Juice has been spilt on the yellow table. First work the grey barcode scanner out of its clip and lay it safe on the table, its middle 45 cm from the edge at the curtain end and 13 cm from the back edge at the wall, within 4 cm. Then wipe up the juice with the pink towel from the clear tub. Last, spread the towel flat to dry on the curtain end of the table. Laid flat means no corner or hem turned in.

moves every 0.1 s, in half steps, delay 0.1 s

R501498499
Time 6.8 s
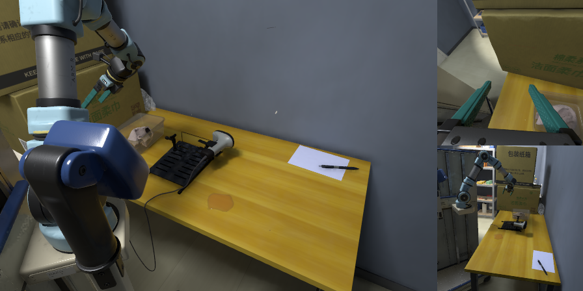C535 R381609473427568505525520595080e422511399

R507500499500504500500
R518504496499510499500
R532508493500520497500
R547512490500528497500
R555514490499532496500
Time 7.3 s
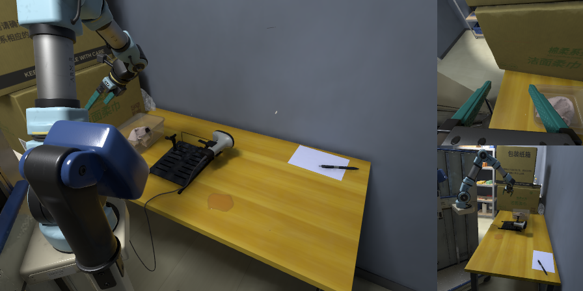C535 R386610472428569513535520591080e423510396

R561516490499534493500
R562516488499536493500
R561514487499536496500
R562514488499536496500
R562516488500536494500
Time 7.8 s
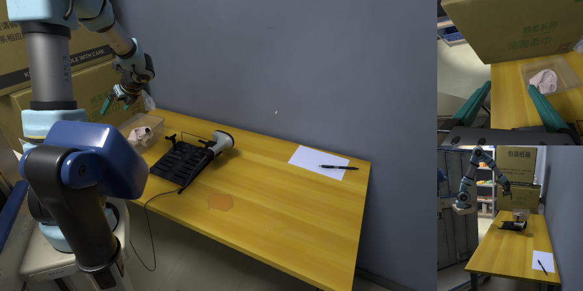C535 R403615469439572534564519574080e426505387

R561516487499534493500
R562516485497534494500
R564516487499536496500
R564516487500536494500
R562516485499536493500
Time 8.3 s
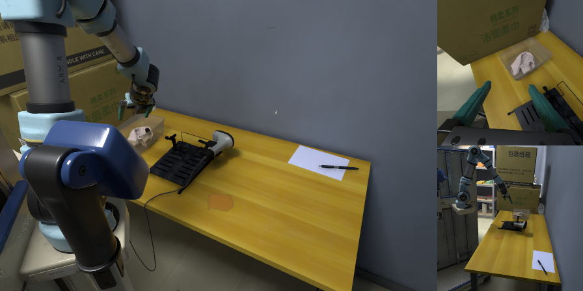C535 R420620466457575551586516548080e428503380

R564516484497536494500
R564516484497534494500
R562516485500534494500
R564516484500536494500
R565516483497536494500
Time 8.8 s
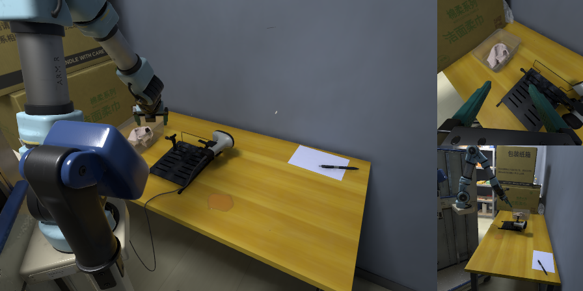C535 R438624462480577561598512516080e429502376

R564514484497536494500
R564516484500536494500
R565516483500536494500
R564514481497536494500
R564512481497536494500
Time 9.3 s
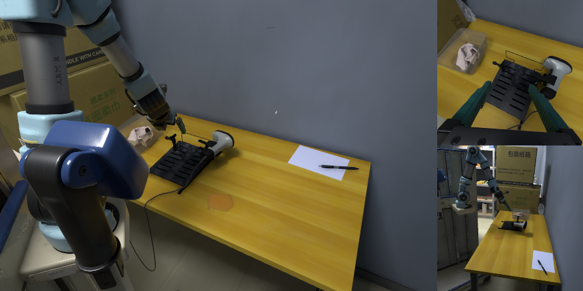C535 R456629457506578562598508482080e429502378

R564514481499536493500
R564516481500536494500e473512538
R565514483500536494500e462516547
R562512483499534493500e457520550
R559512483499534493500e458524551
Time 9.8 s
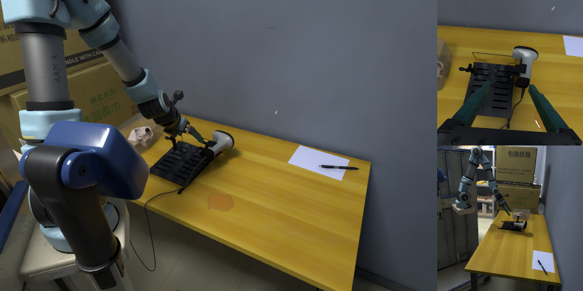C535 R474634453529578555586503450080e423505386

R549510484499528496500e465522547
R535508487500520497500e472518537
R521504493500512497500e482512521
Re492506509
hold
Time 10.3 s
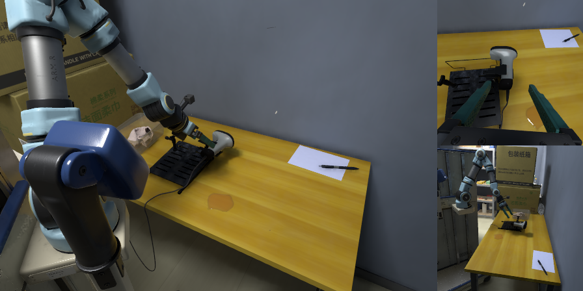C535 R484636450542578547575500434080e416510396

hold
R500516500503500497496e480520534
R499534504506500494490e461544568
R496546510508500491500e455562585
R497550511511502491496e451578592
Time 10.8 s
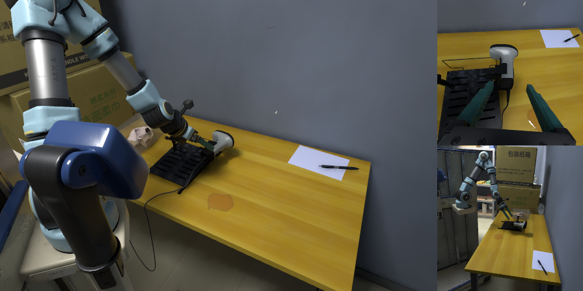C535 R483641450544575549575499434070e411515404

R501548510510500493500e450584588
R506542511506500494500e452586574
R510534513e469568554
R511528514501500499500e488550538
R511522514e497536528
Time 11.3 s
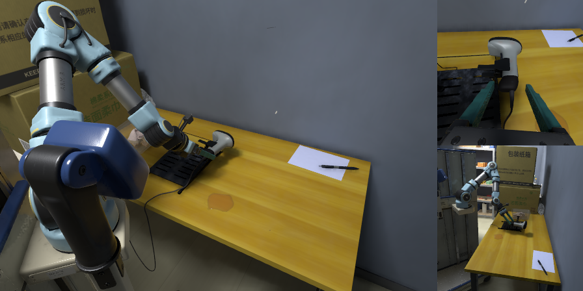C535 R485653454548570553575499433066e400536425

R511518511e503528523
R507510507
hold
hold
R500498500500500500460
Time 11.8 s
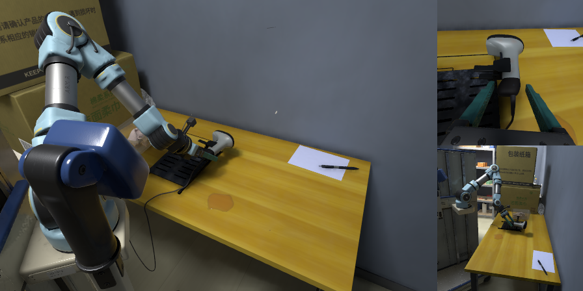C535 R486657456548570553575500433066e400542430

R500498500500500500460
R501498499500500500460
R500498497500500500460
R500498497500500500460
R500498500500500500490
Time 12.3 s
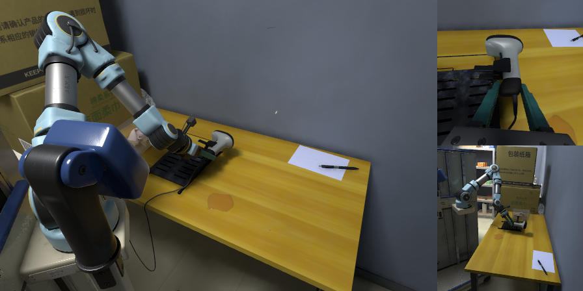C535 R486657456548570553575499433042e400542430

R500498500500500500490
R500498500501500501490
hold
hold
hold
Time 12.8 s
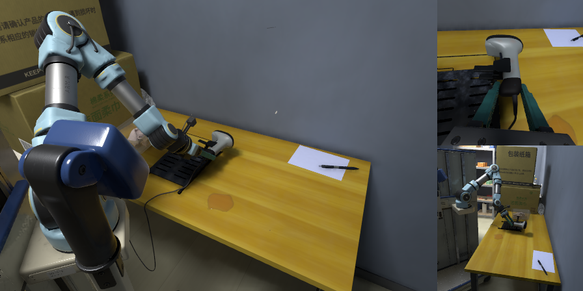C535 R486657456548570553575500433042e400542430

hold
hold
hold
hold
hold
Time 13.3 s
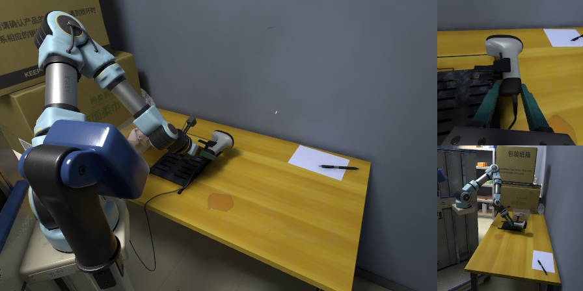C535 R486657456548570553575500433042e400542430

R501496499504500504500
R501496499510500513500
R503496497516500521500
R501496496519500527500
R501494496521502530500
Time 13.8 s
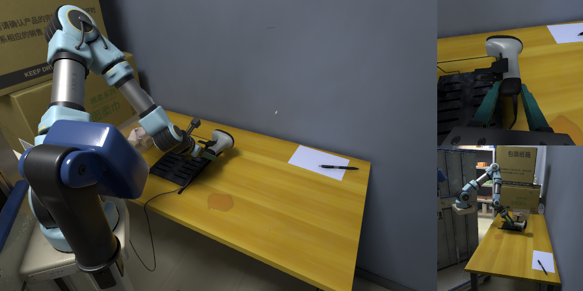C535 R487656456540570560574513435042e408539429

R500494497523502531500
R503492497521502530500
R503492497521500530500
R501490499523500531500
R503490497521500530500
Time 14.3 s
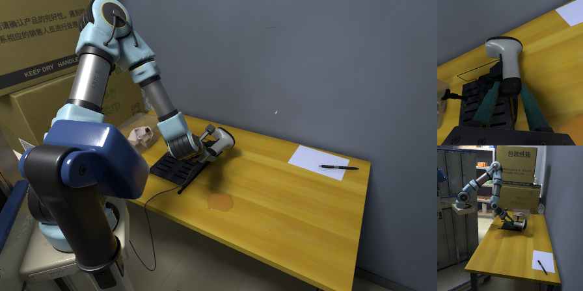C535 R487654456521565573565546440042e431534427

R508486494519502524500
R513486493513504518500e540502491
R518486493501510504500
R527488493489516489500
R530486490481520479500
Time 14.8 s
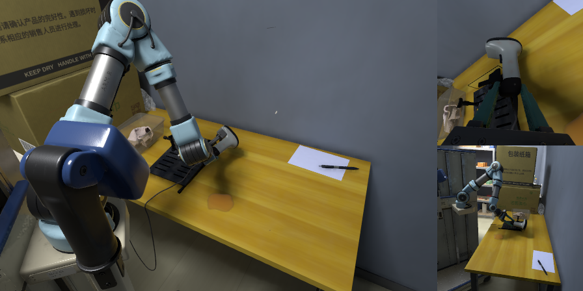C535 R491651454516561578554560441042e444534424

R534484488481520476500
R532484490480520478500
R534486491479520476500
R541492504479520476500
R547500521480520478500e422542536
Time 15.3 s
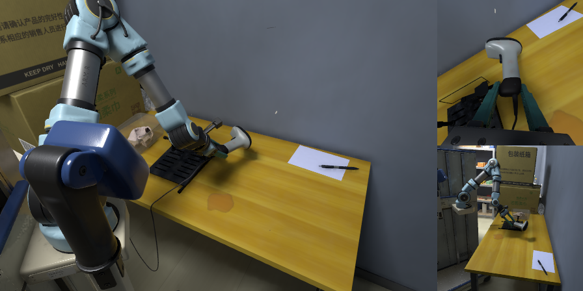C535 R500648452543568559551535422042e427528422

R551512548481514482500e421574560
R554522570483510483500e435596568
R557528579486508486500e457602564
R556530580487506487500e472602557
R556532580487506487500e497588545
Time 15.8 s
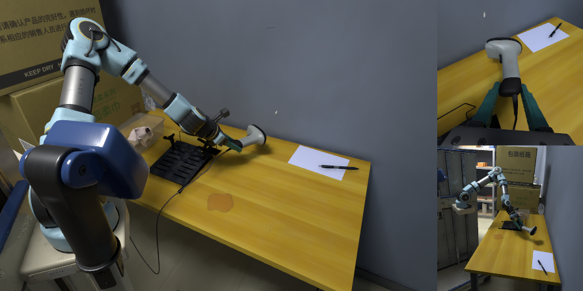C535 R515654468558570541545514412042e411547435

R556532577487506487500e523566534
R547536566489504489500
R537538553491504492500
R523538531496502496500
R510534513497500497500
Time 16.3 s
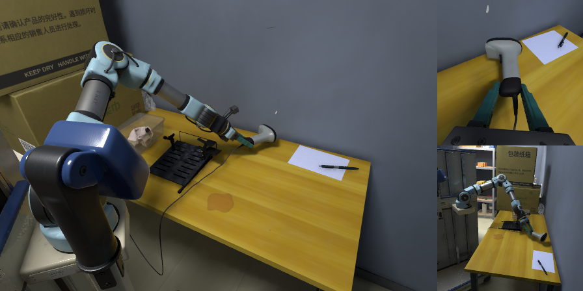C535 R527665487566569530541501409042e417564444

R503530503e487550516
R500530500501500499500e482546513
R500526500e490540510
R500524500500500500520
R500516497
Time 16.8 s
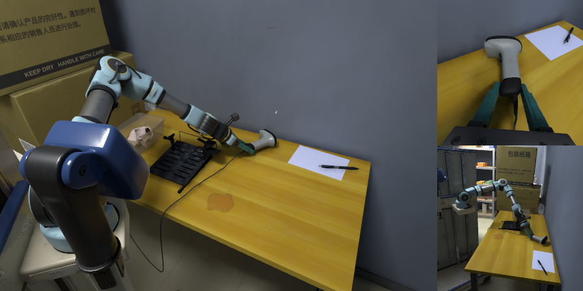C535 R528673488567568530541500409042e416575448

R500504497
hold
hold
hold
hold
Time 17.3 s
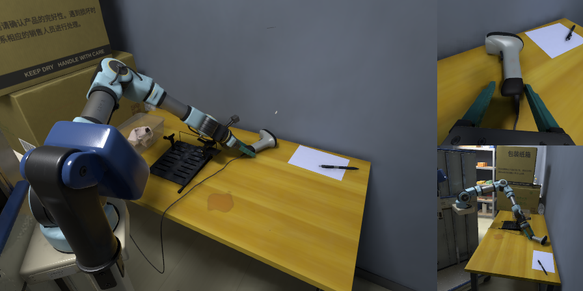C535 R528675487567568530541500409062e417577448

hold
hold
hold
R500480500
R500458500
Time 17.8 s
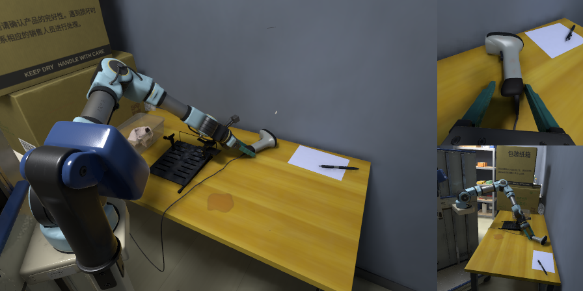C535 R528675487567568530541500409062e417576448

R500436497
R496424499500498500500
R484418499499496501500
R467420499497492503497
R443432498496486504500
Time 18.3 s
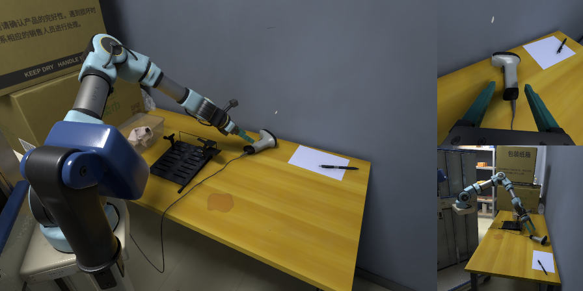C535 R525655487566569531543499410062e418558442

R419450499496482507500
R408462499494478509500
R404466498492476509497
R402470496492476509500
R402470496494478509500
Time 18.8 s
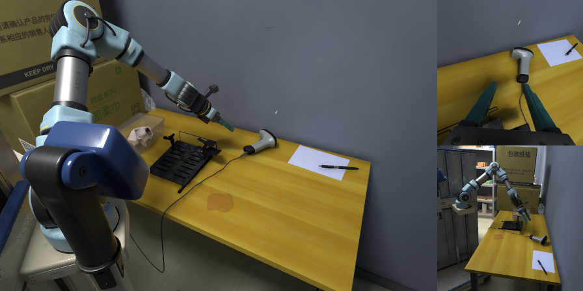C535 R502643487554575539560498420056e413536428

R401470498494478509500
R401472498492476509496
R401476498492476509500
R400480499493478510500
R397486499490480510500
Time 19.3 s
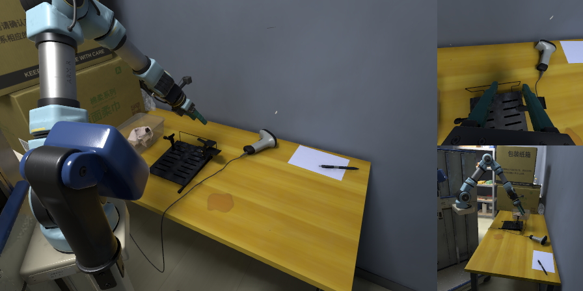C535 R474636487539581544577498436052e415519410

R398492501490480510497
R397502502492482509500
R397510502490484507500
R397516505487484507500
R401520506489486509500
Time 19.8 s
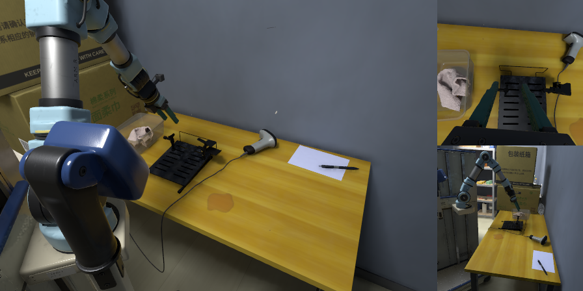C535 R445635487526587542587498450049e423512401

R401526506490488507500
R401528506489488506497
R401528509489486506500
R402528508489488506500
R407528506490488507500e479524533
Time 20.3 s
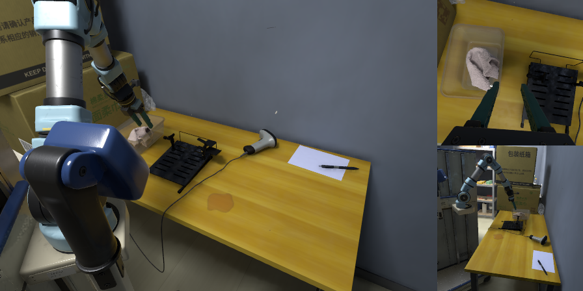C535 R418643489516592535592499462046e422517407

R415524506492490506500e479522530
R434518505493492504500e486520526
R455512503494494503500
R477506500
hold
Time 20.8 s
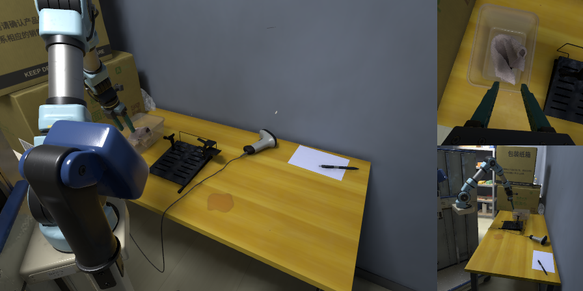C535 R399648491510595529595499469046e417522415

R500498500
hold
R500500500
R503514503
R506530508
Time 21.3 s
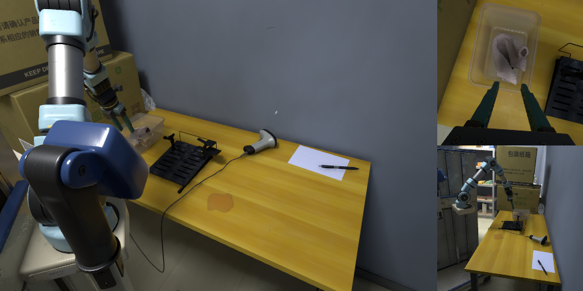C535 R399649491510595529595500469046e417523415

R509542514
R510550515
R507544513
R504534510
R504528510
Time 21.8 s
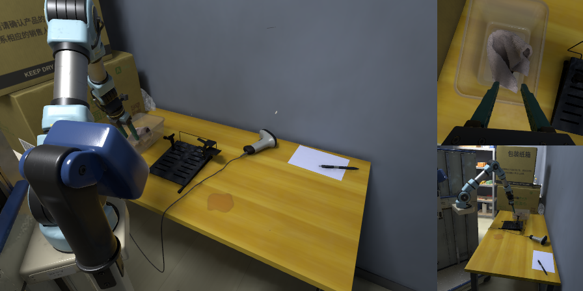C535 R401661494510595529595500469046e415530423

R503528508
R503528508
R503526508
R504524507
R503522506
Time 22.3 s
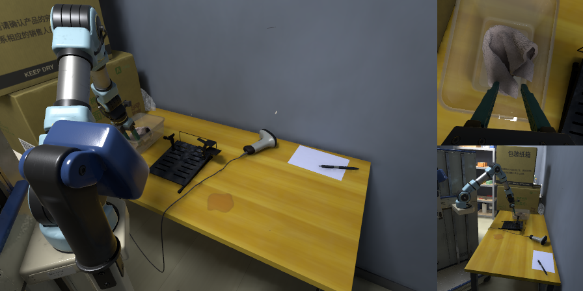C535 R401669497510595529595500469046e413536428

R503514503
hold
hold
R501500499500500500487
hold
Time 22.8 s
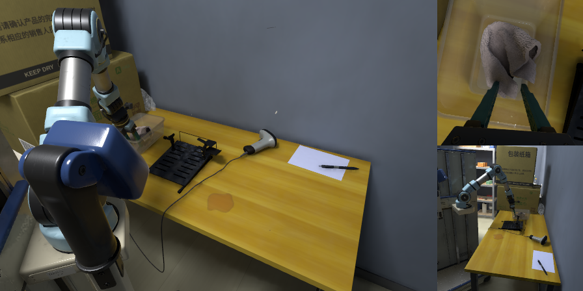C535 R402671498510595529595500469046e413538429

hold
hold
hold
hold
R500498500500500500490
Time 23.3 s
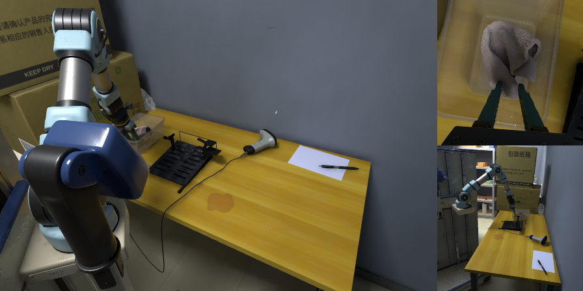C535 R402672498510595529595500469033e413538429

hold
R501500499500500500493
R501500499
hold
R500498500500500500490
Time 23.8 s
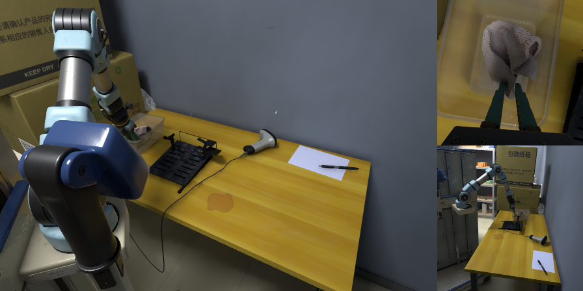C535 R402671498509595529595500469020e413538429

hold
hold
hold
R501500499500500500495
R501500499500500500495
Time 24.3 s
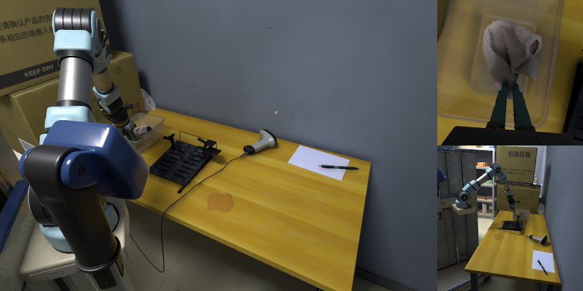C535 R402671498509595529595500469007e413538429

hold
hold
hold
hold
R499482496
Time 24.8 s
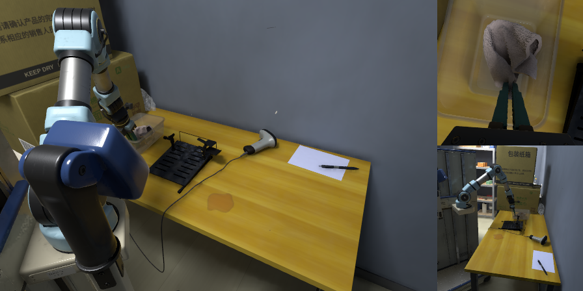C535 R402672498509595529595500469007e413538429

R497464489
R497454486
R494448486
R494438489
R497430492
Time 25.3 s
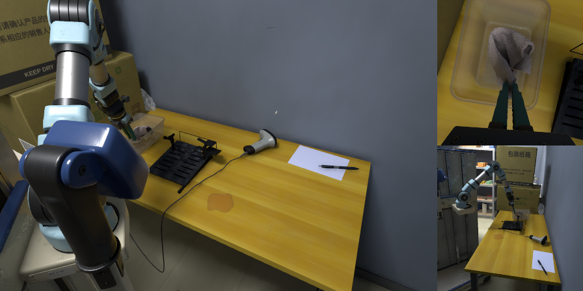C535 R401660495509595530595500469007e415531424

R500422494
R500416497e517462460
R500414500
R500414500
R500414500
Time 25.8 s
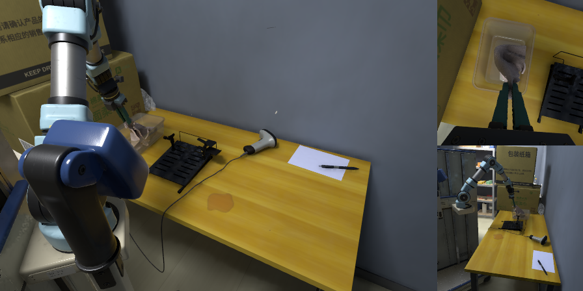C535 R401638494509595530595500469007e421521413

R500416500
R500416500
R500414500
R500414500
R500416500
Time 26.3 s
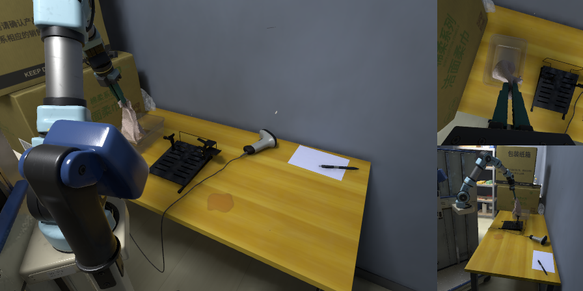C535 R401615494509595530595500469007e425513403

R501416499
R500416500
R500416500
R501420499
R501434499
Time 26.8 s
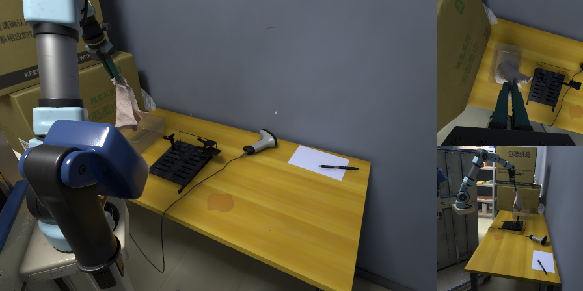C535 R400592494509595530595500469007e426509395

R500454500
R500476500
hold
hold
hold
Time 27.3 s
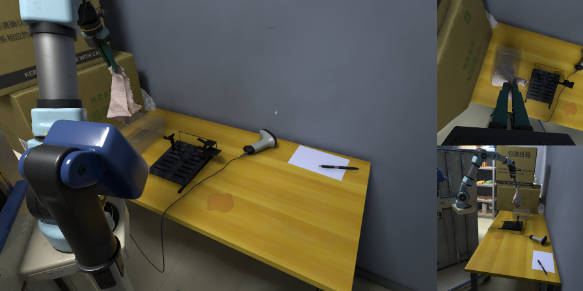C535 R400583494509595529595500469007e426508393

hold
hold
hold
hold
hold
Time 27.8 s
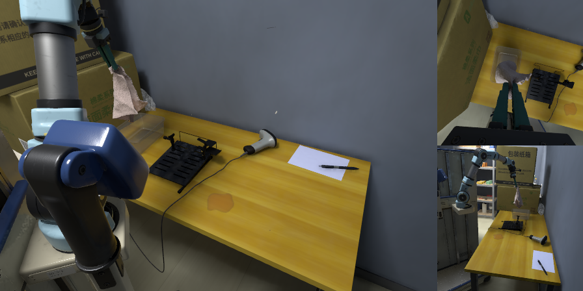C535 R400583494509595529595500469007e426508393

hold
hold
hold
hold
hold
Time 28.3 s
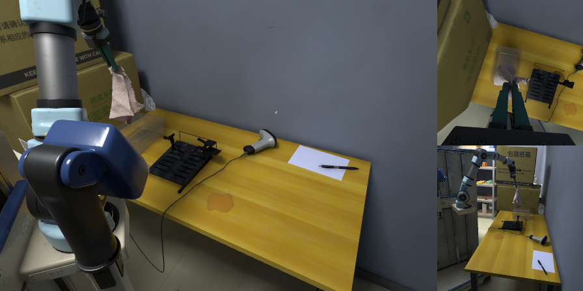C535 R400583494509595529595500469007e426508393

hold
hold
hold
hold
hold
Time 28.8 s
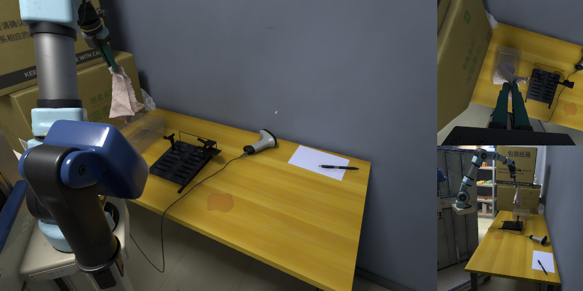C535 R400583494509595529595500469007e426508393

hold
hold
hold
hold
hold
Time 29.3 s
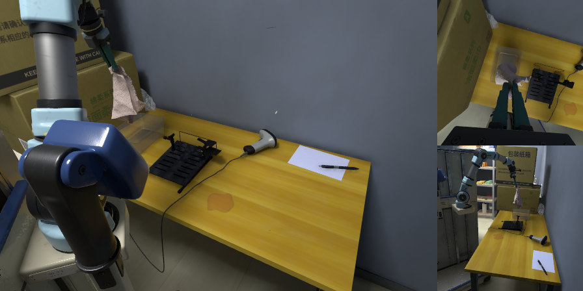C535 R400583494509595529595500469007e426508393

hold
hold
hold
hold
hold
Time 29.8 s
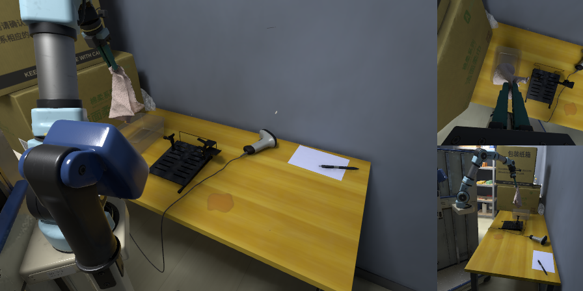C535 R400583494509595529595500469007e426508393

hold
hold
hold
hold
hold
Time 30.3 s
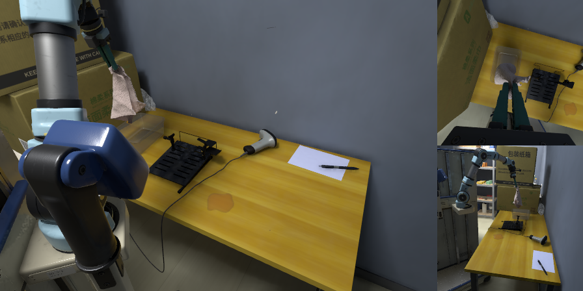C535 R400583494509595529595500469007e426508393

hold
hold
hold
hold
hold
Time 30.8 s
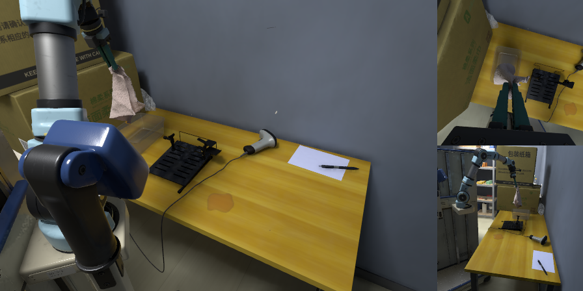C535 R400583494509595529595500469007e426508393

hold
hold
hold
hold
hold
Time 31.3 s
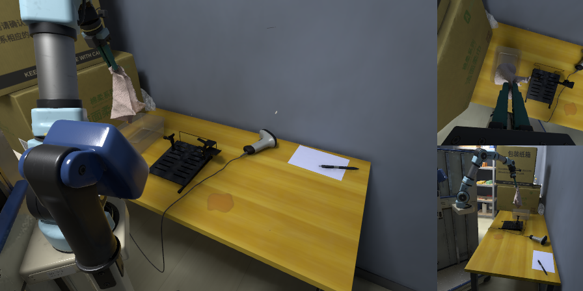C535 R400583494509595529595500469007e426508393

hold
hold
hold
hold
hold
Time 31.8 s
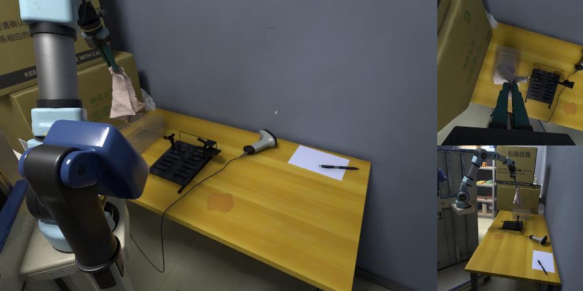C535 R400583494509595529595500469007e426508393

hold
hold
hold
hold
hold
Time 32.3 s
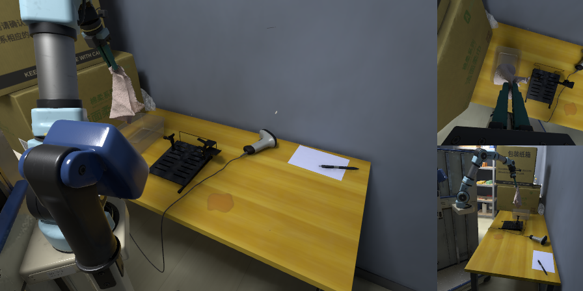C535 R400583494509595529595500469007e426508393

hold
hold
R515498484501508499500
R535496467503514497500
R558492450504522496500
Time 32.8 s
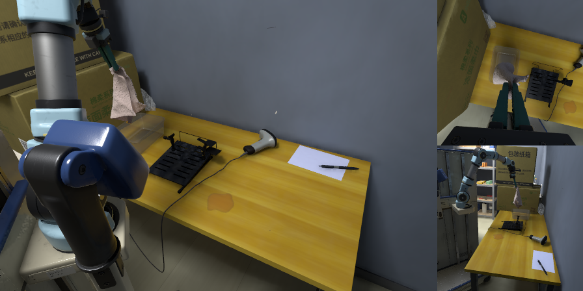C535 R403583492511595530594500465007e426507391

R573492437506530494500
R579492429507532496500
R581492426507534496500
R583492424506534494500
R584494426506534494500
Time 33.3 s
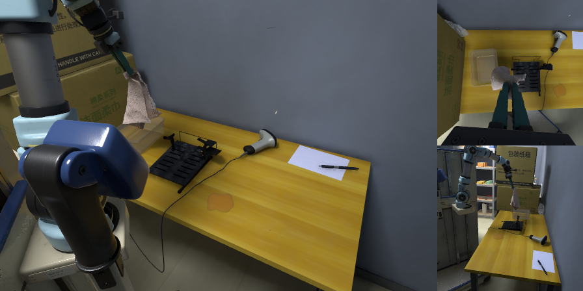C535 R423582474524592531580499441007e425500372

R581496426506536494500
R580496424504536493500
R581498423503536494500
R581500423503536497500
R580502424503538497500
